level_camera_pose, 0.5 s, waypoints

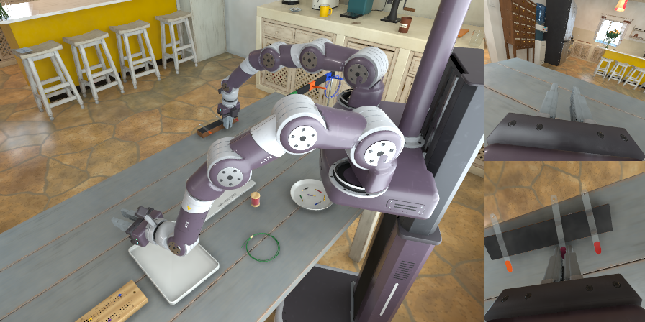R -81 783 1273, -11 98 15, 78 -1 62, 9. L -358 683 609, -88 13 46, 46 -3 89, 26. Base. Camera 812, -1 62 79, 100 2 0
R480696568489598515578499562009 L410671402412513546546497589026 B500500500

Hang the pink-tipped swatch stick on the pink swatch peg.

R476686565488598514578500562006 B501500500
